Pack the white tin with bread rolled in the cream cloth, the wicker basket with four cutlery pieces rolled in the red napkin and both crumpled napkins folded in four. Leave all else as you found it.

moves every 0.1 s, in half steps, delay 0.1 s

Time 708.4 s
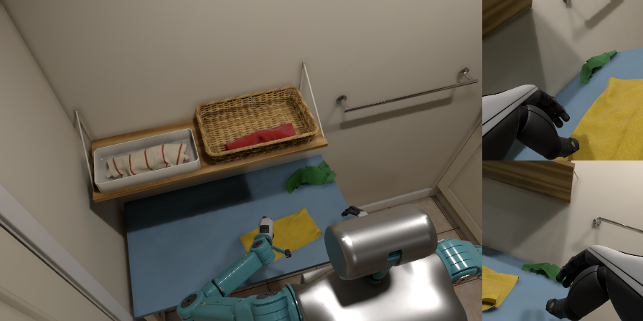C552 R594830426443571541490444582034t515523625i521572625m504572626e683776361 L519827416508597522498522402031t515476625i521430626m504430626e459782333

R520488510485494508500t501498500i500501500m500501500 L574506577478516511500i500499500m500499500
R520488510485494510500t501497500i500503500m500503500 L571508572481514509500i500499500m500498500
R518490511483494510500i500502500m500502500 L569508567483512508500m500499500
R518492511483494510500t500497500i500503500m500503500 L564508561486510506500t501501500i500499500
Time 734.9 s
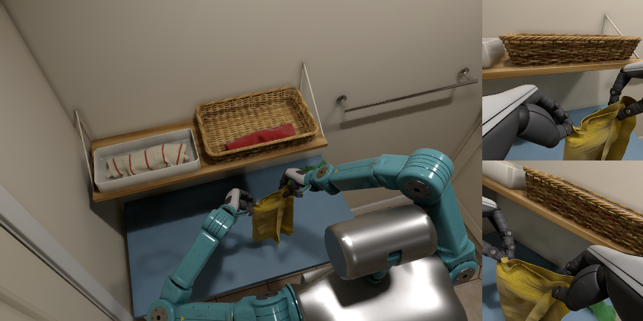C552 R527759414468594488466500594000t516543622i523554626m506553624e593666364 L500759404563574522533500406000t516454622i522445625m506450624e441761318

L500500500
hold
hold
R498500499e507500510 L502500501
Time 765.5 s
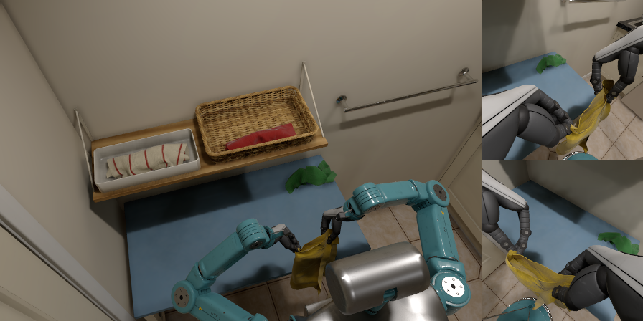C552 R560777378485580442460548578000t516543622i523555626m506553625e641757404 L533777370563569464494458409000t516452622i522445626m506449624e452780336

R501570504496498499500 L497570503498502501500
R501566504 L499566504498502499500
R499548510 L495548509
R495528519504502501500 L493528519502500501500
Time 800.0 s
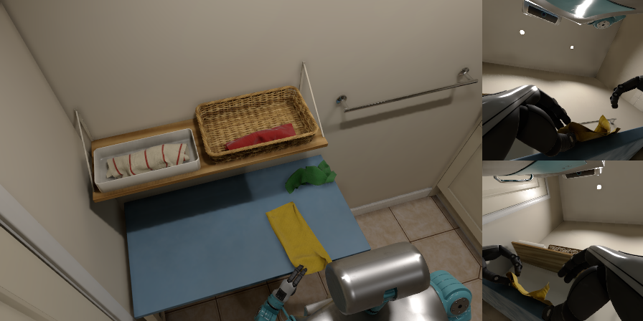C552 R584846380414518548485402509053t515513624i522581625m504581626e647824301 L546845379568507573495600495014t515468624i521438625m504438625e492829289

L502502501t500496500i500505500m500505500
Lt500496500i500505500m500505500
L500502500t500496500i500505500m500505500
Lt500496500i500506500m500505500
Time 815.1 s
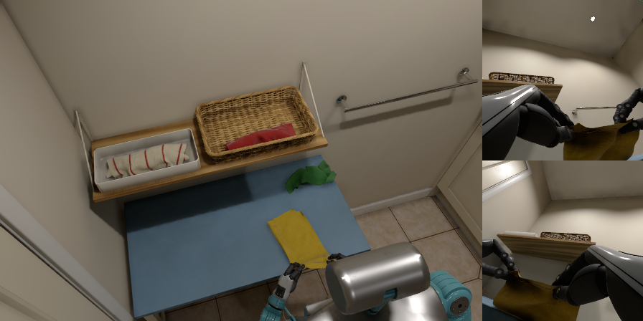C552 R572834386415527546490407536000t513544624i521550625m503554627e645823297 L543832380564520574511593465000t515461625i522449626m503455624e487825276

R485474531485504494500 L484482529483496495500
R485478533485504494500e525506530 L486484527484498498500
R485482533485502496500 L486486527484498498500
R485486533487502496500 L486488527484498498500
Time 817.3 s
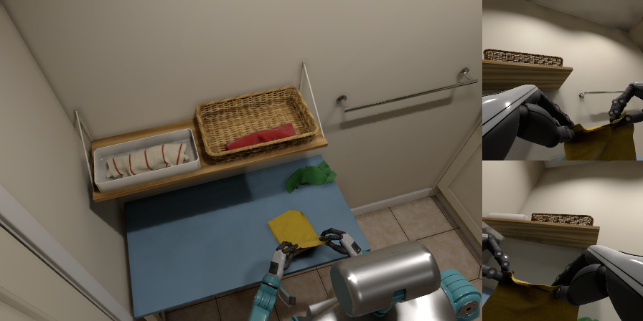C552 R565815399419542542485418555000t513544624i521549625m503554627e652815312 L537815392562535570516582445000t515461625i522449626m503455624e483812280

R500450500e499460498 L500450500e500456500
R500454500e497460497 L500454500e501458498
R500458500e495460496 L500458500e501458498
R500458500e493460494 L500458500e500458500
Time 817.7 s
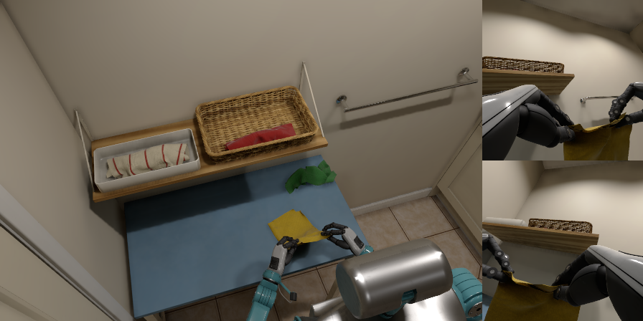C552 R565805400419542541485418555000t513544624i521549625m503554627e652807311 L537805392562535570515582445000t515461625i522449626m503455624e483803280

R500458500e493460494 L500458500e500458500
R500456500e495460496 L500456500e500458500
R500458500e493460494 L500458500e501458498
R500458500e495460496 L500458500e501458498
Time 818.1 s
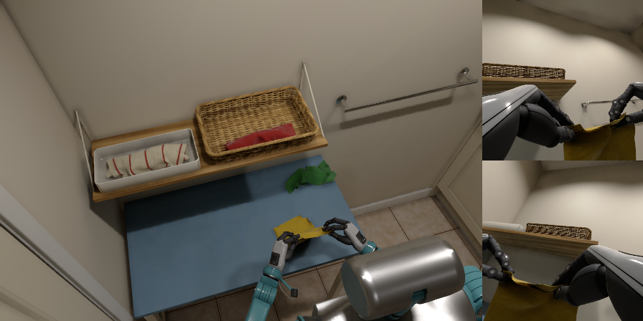C552 R565795400420542542485418555000t513544624i521549625m503554627e650798310 L537795392562535570516582445000t515461625i522449626m503455624e483794280

R500460500e495460495 L500460500e500458500
R502460501e493460494 L500460500e500458500
R502456501e495460496 L500458500e500458500
R500456500e497460497 L500456500e501458498
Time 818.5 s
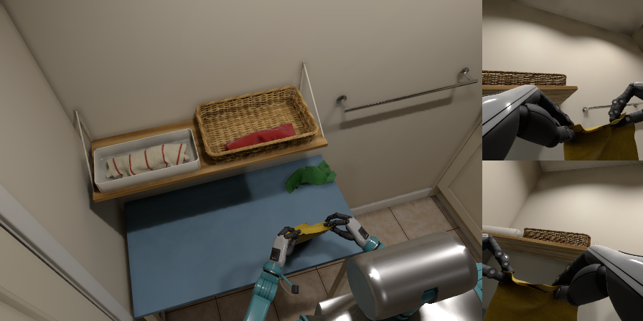C552 R565787400420542542485418555000t513544624i521549625m503554627e649790309 L537787392562535570516582445000t515461625i522449626m503455624e483785280

R500458500e495460496 L500458500e500458500
R500462500e493460494 L498460499e500458500
R500462500e493460494 L498460499e500458500
R500460500e493460494 L500460500e500458500
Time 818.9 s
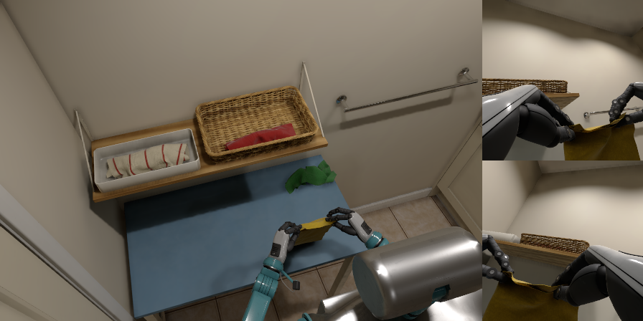C552 R565778400419542541485418555000t513544624i521549625m503554627e648781309 L537778392562535570516582445000t515461625i522449626m503455624e483776280

R500458500e493460494 L500460500e502458501
R500460500e491460493 L500460500e502458501
R500456500e495458496 L500456500e500458500
R500458500e497458497 L500456500e500456500
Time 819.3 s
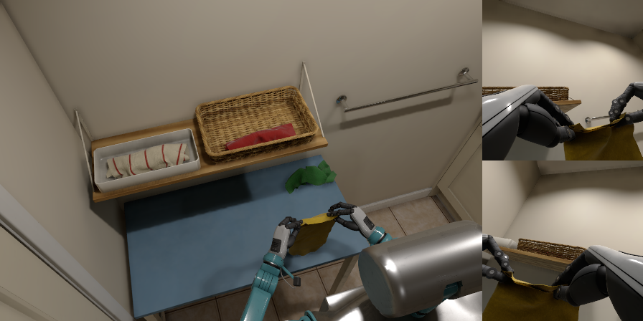C552 R565769400419542542485418555000t513544624i521549625m503554627e646773308 L537769392562535570516582445000t515461625i522449626m503455624e483767280

R500458500e493458496 L500460500e500456500
R500458500e493458496 L500458500e500456500
R500456500e495458496 L500456500e500456500
R500458500e493458496 L500458500e500456500
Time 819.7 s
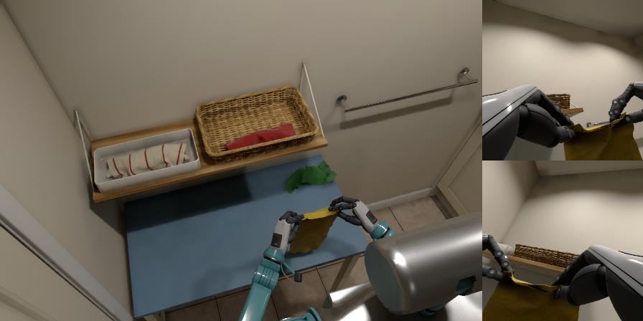C552 R565760400419542541485418555000t513544624i521549625m503554627e645764307 L537760392562535570516582445000t515461625i522449626m503455624e483758280

R500458500e493458496 L500460500e500458500
R500458500e495458496 L500458500e500458500
R500458500e495458496 L500458500e500458500
R500460500e493458496 L500460500e500458500
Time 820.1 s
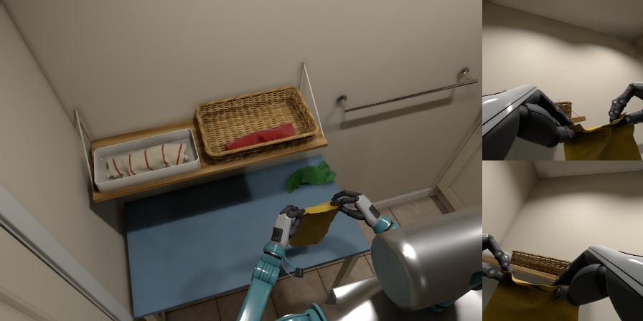C552 R565751400420542542485418555000t513544624i521549625m503554627e644755306 L537751392562535570516582445000t515461625i522449626m503455624e483749280

R500458500e495458496 L500458500e500458500
R500458500e495458496 L500456500e500458500
R500458500e493458496 L500458500e500458500
R500458500e493458496 L500458500e500458500
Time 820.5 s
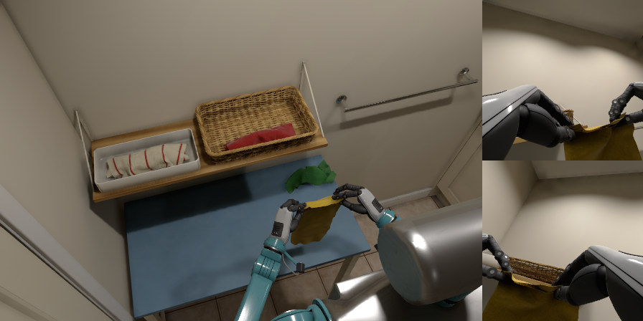C552 R565743400419542541485418555000t513544624i521549625m503554627e642746306 L537742392562535570516582445000t515461625i522449626m503455624e483740280

R502460501e493458496 L500460500e500458500
R502458501e495458496 L500458500e500458500
R500460500e493458496 L500460500e500458500
R500464500e489458495 L500464500e500458500
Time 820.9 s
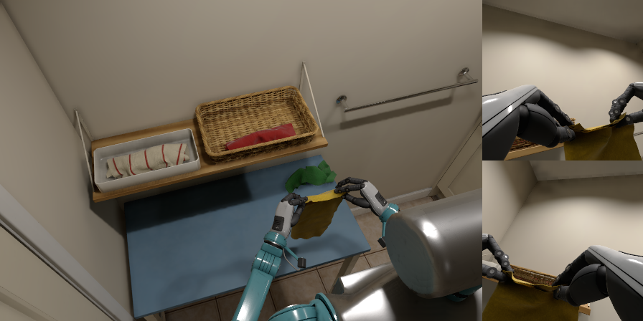C552 R565734400419542541485418555000t513544624i521549625m503554627e641738305 L537734392562535570516582445000t515461625i522449626m503455624e483731280

R500472500e486458492 L500470500e502458501
R500476500e490468493 L498478499e500468500
R500484500e493482496 L498484499e500480500
R500492500e497492497 L500492500e500492500
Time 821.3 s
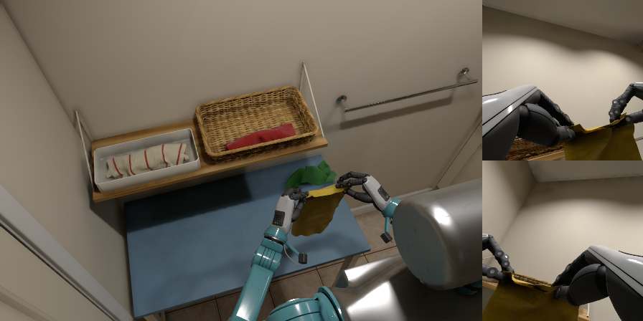C552 R565728400419542542485418555000t513544624i521549625m503554627e638731304 L537728392562535570516582445000t515461625i522449626m503455624e484724280

Re499498498
L500498500
hold
hold
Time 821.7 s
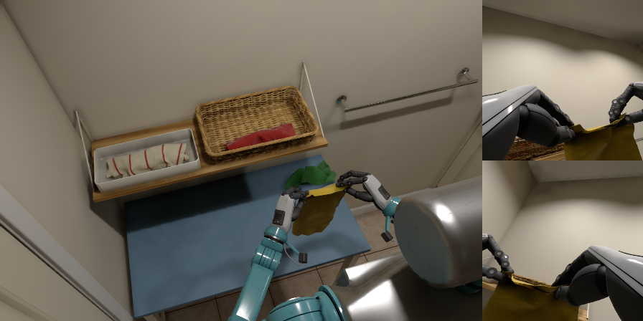C552 R565727400420542542485418555000t513544624i521549625m503554627e638731304 L537727392562535570516582445000t515461625i522449626m503455624e484724280

hold
hold
hold
hold
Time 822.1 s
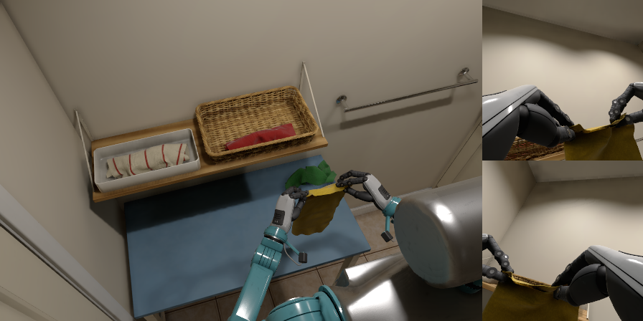C552 R565727400420542542485418555000t513544624i521549625m503554627e638731304 L537727392562535570516582445000t515461625i522449626m503455624e484724280

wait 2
Re519500507
Re546498521
Re562494532
Re557492534
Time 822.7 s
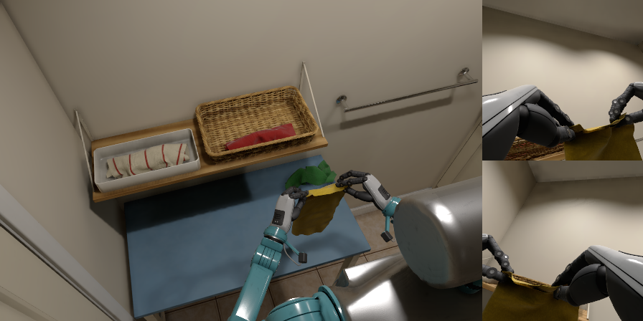C552 R565727400419542542485418555000t513544624i521549625m503554627e646730307 L537727392562535570516582445000t515461625i522449626m503455624e484724280

Re546492529
Re535494524
Re528494520
Re522494517
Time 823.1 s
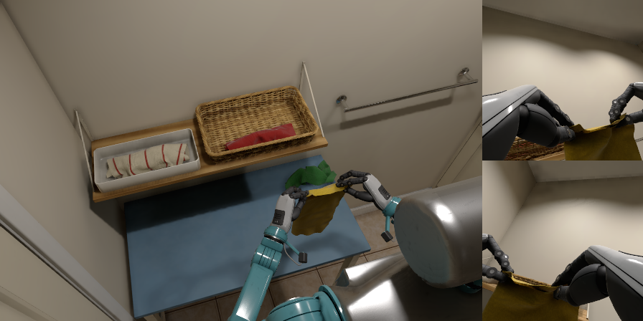C552 R565727400420542542485418555000t513544624i521549625m503554627e654729313 L537727392562535570516582445000t515461625i522449626m503455624e484724280

hold
Re512496510
R499500498500504500500 L499500502500504500500
R499500496500508500500 L498500506502506501500
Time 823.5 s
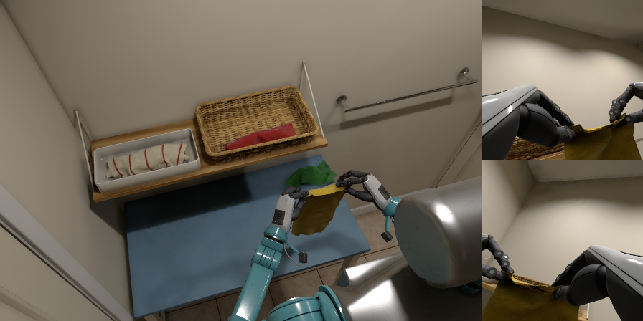C552 R565727399420543543486418555000t513544624i521549625m503554627e656728314 L537727392564535569515582445000t515461625i522449626m503455624e483723281

R498498493502512501500 L498500508502508501500
R498498493504512499500 L498500506502510501500
R498500493504512499500 L498500506504512501500
R498500493502514501500 L498500508504512501500
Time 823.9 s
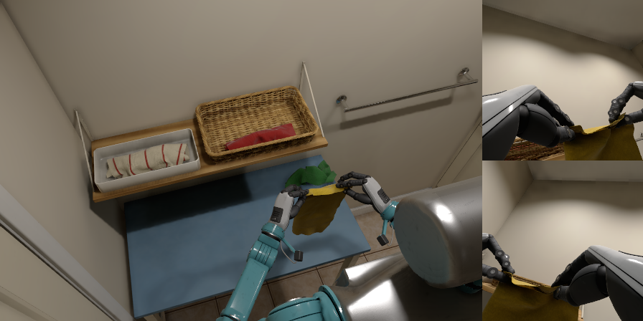C552 R565727398424542550490417554000t513544624i521549625m503554627e649729307 L537727393568534565511583446000t515461625i522449626m503455624e478721285

R498500491502516501500 L499500510504512501500
R498500491504516499500 L499500510504514501500
R498500491504516499500 L497500510503514503500
R498500491502518499500e448494454 L497500512503514503500
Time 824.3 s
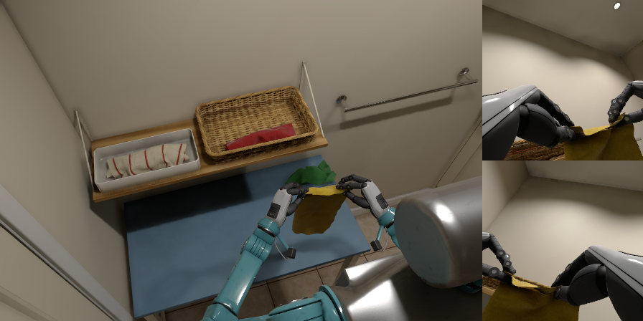C552 R565727397430541559496415553000t513544624i521549625m503554627e639729297 L537727395573533560505585447000t515461625i522449626m503455624e473717292

R500500494502514501500e462494466 L499500512504514501500
R499500496502508501500 L499500510504514501500
L500500506502510501500
hold
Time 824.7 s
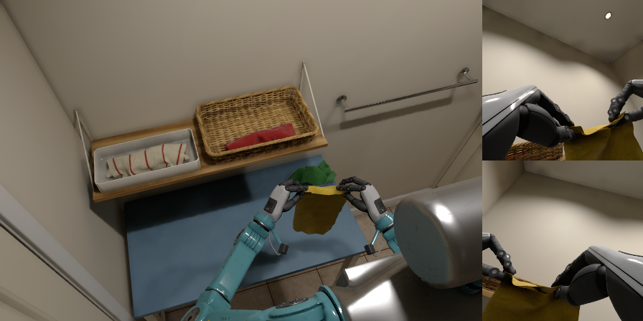C552 R565727396435540564499415552000t513544624i521549625m503554627e633728292 L536727397578532553499586449000t515461625i522449626m503455624e471714298

hold
R500500500
hold
hold
hold
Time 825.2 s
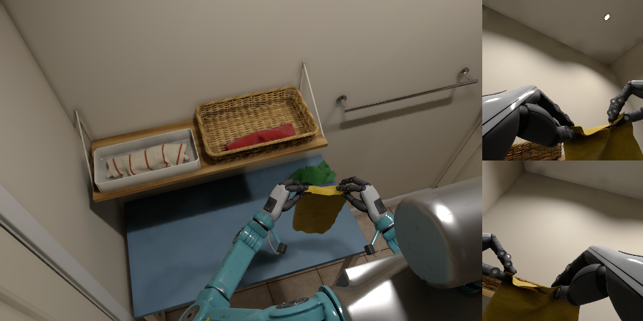C552 R565727396434540564499415552000t513544624i521549625m503554627e633728292 L536727397578532553499586449000t515461625i522449626m503455624e471714299

hold
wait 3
R501500504500494500500 L501500498500496500500
R502500507498488501500 L504500495498490499500
R504500509498484501500 L506500493498486499500
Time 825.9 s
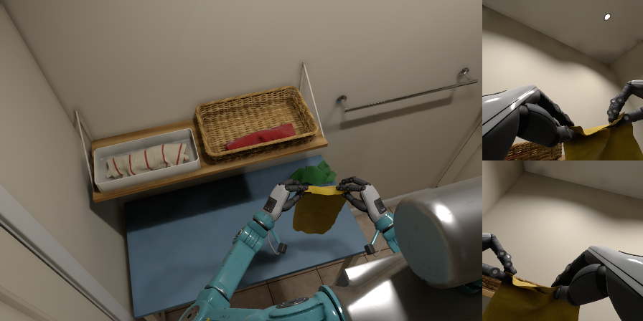C552 R565727397433540562498415552000t513544624i521549625m503554627e637729295 L536727396577532555500586449000t515461625i522449626m503455624e472715297

R503500511498482501500 L507500491498486499500
R503500513498478501500 L505500491499484498500
R503500513498476501500 L505500489499482498500
R504500516498476501500i497476487e549494561 L507500490499480498500
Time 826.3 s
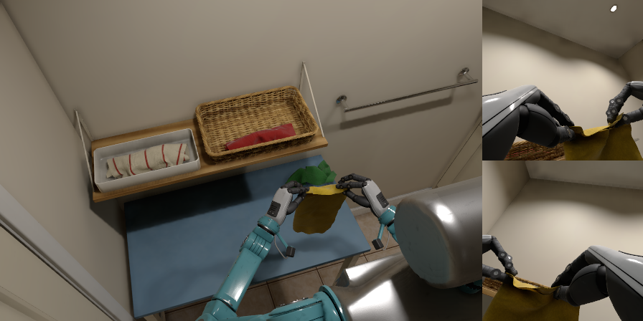C552 R565727399424540551491416553000t513544624i521549625m503554627e650729308 L537727395571532563507585448000t515461625i522449626m503455624e477720289

R504500516497476503500 L508500488499478498500
R504502516497476503500 L508500488497480497500
R502500515498476501500e529488554 L507500490497480497500
R503500513498478501500e518490547 L507500491499482498500
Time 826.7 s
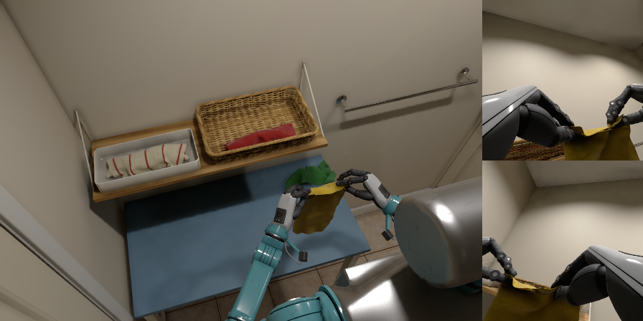C552 R565727401416539536483416552000t512544624i521549625m503554627e657727320 L539727393562532572516584448000t515461625i522449626m503455624e488726280

R503500513498480501500e514492539 L505500491498484499500
R501502511498482501500 L504500493498486499500
R502500509498484501500 L504500493498488499500
hold
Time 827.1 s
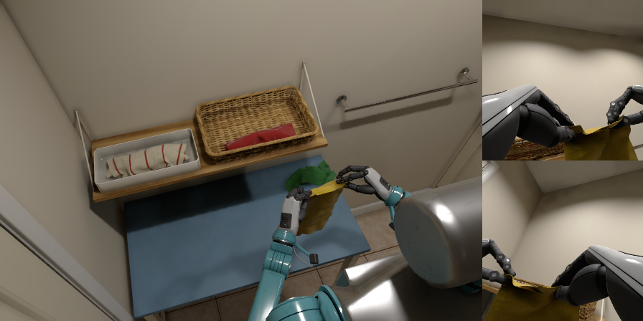C552 R565728403411539523477417551000t512544624i521548625m503554627e659726328 L539727391553533578523583449000t515461625i522449626m503455623e497729274

hold
hold
hold
Re488504492
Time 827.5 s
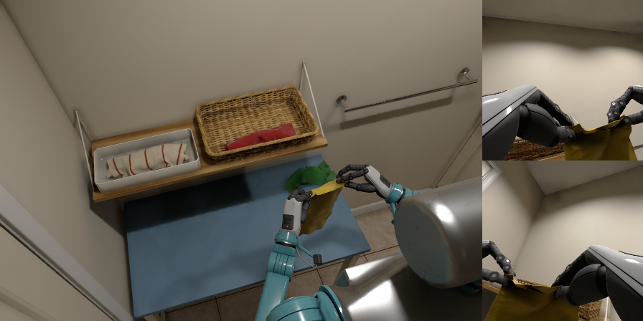C552 R566727404410539521476417551000t512544624i521548625m503554627e660725328 L539727391552533579524583449000t515461625i522449626m503455623e498729274

Re476510483
Re469514479
Re463516477
Re461514477
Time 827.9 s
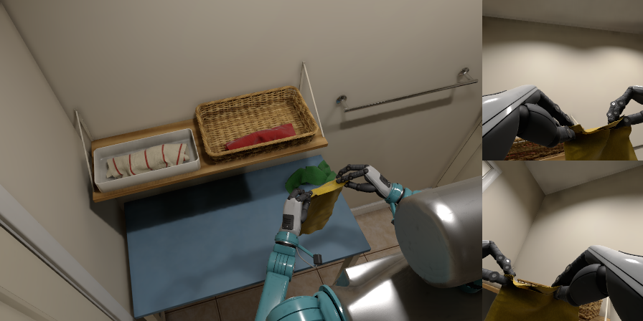C552 R566728404410539521476417551000t512544624i521548625m503554627e654728324 L539728391552533579524583449000t515461625i522449626m503455623e498729274

hold
hold
hold
hold
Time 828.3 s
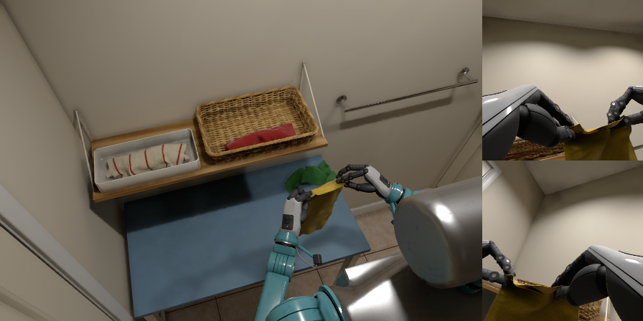C552 R566727404410539521476417551000t512544624i521548625m503554627e651729322 L539727391552533579524583449000t515461625i522449626m503455623e498729274

hold
R497492503494500498500 L499492504495500496500
R496484507487500494500 L496484507487500494500
R497478510486500492500 L495480509485500494500
R497478512485500494500 L497478510485500494500
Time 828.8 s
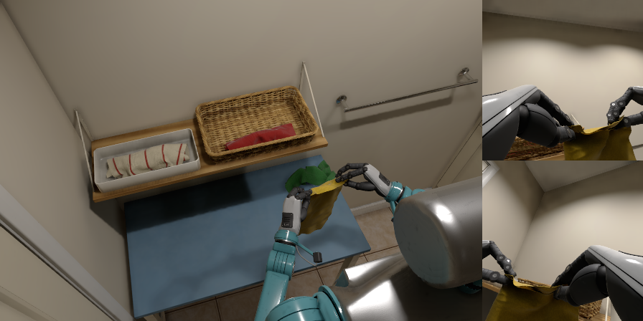C552 R565726404411543519474421555000t512544624i521548625m503554627e657726327 L539725392553536577526579445000t515461625i522449626m503455623e498729274

R493474510483500493500 L495474511484500491500
R489470509483500493500 L495472511484500491500
R488468507485500494500 L495474511485500494500
R496474507487500496500 L495478509487500496500
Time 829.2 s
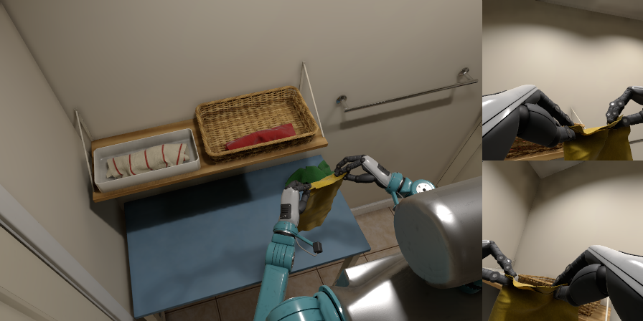C552 R563720406414549513470429564000t512544624i521549625m503554627e672712347 L538720394555542572530571436000t515461625i522449626m503455623e500729276

R506480510487502496500 L495478511487500496500
R499474510485502494500 L492470512485500494500
R494464513482502491500 L490460514481500493500
R491456516478502488500 L489454518479500492500
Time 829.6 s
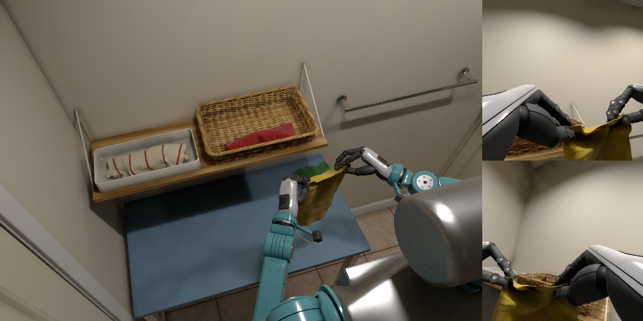C552 R563714408416553510468437571000t512544624i521549625m503554627e678692364 L537715396557547567532562429000t515461625i522449626m503455623e502730281

R491452518477502487500 L490450520477500492500e493498556
R491452518478502488500e489398553 L488450520479500492500e481492559
R490454514482502491500e484402543 L487454517481502493500e482490557
R487454511484502491500e477392539 L487456515483502495500e486488556
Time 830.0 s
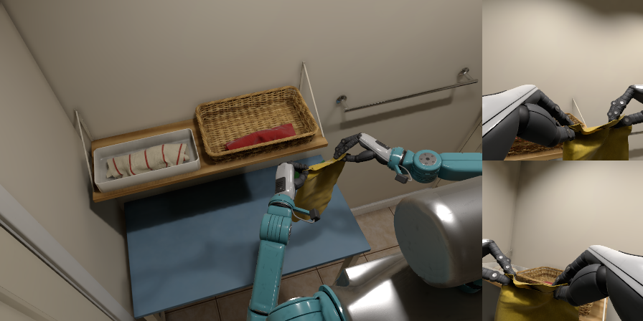C552 R561704412421561502465453581000t512544624i521549625m503554627e676671375 L534704400561554558535547419000t515461625i522449626m503455623e499729293

R484454512484502491500e466374538 L487456515485502496500
R486452515486504492500e455358529 L485454517485502496500
R486450515486504492500e444350516 L483452518485502496500
R479440515484504489500e427340501 L476442520483502495500
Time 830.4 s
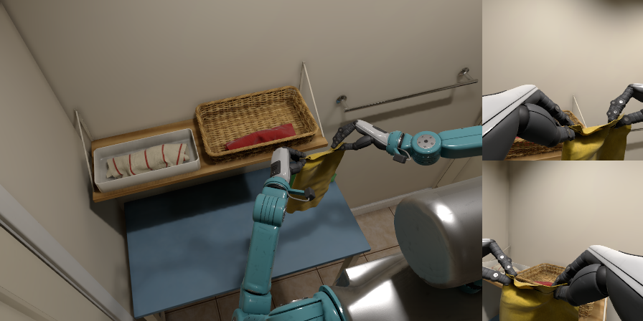C552 R558696414424565497465462586000t512544624i521549625m503554627e667644381 L532696403563558552535538414000t515461625i522448626m503455623e496725306

R476430518483506487500e414338482 L471432521479504494500
R474426520481508486500e412350465 L469426522479504494500
R472426519482508489500e419378455 L467428522480504497500i495529484
R470426517484506491500e433410457 L467430520482504497500
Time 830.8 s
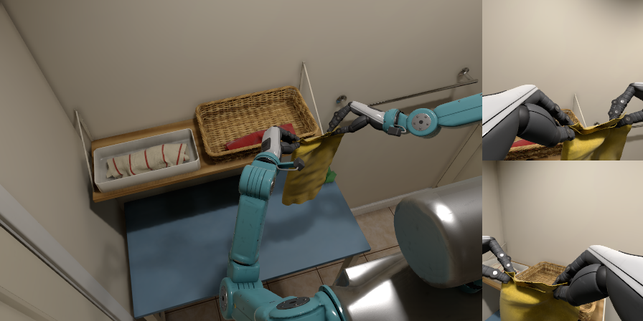C552 R554682417429570491465477591000t513544624i521549625m503554627e650614375 L526682407567562541534523409000t515460625i522448626m503455623e489713323

R469428516484504491500 L470430519482506497500
R469430516484504491500 L470432519484506498500
R472434513486506490500 L470436519486504498500
R478450504492506492500 L477450514490502499500
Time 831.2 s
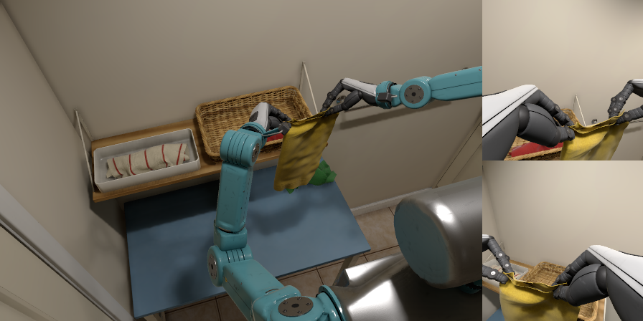C552 R547667421433573485467490594000t513544624i521549625m503554627e640603368 L520667411570565530531511405000t515460625i522448626m503455623e484699335

R485468500496506493500e483484485 L483466508494502498500
R491476502497506495500e497498497 L488476505494502498500
R493474509497506497500e500502500 L490476507494502498500
R489470509494504498500 L489472509496502499500
